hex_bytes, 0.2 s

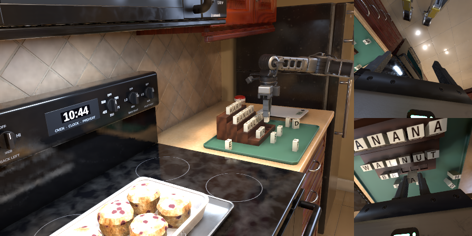R 352 369 1209, 0 100 0, 52 0 85, 25. L 547 193 785, 0 100 0, 25 0 -97, 110. Camera 470, -2 29 96, 100 6 0

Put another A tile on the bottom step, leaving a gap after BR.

80082F8F07F6800862FFF800800800800800800000
